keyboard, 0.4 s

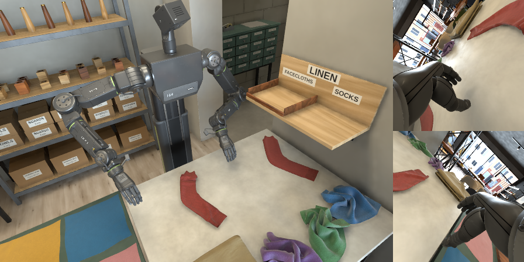R -316 770 633, 18 97 -18, 67 -26 -69, 71, tips 12 -3 105, 18 81 105, 3 81 105, -10 81 103, -23 79 90. L 97 845 923, 18 97 -13, -21 17 96, 44, tips 12 -11 104, 17 -67 105, 3 -68 105, -11 -68 102, -23 -70 92. Base. Camera 907, -4 58 81, 100 8 0

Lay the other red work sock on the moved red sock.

L> d63 f9 w46 i2 q2
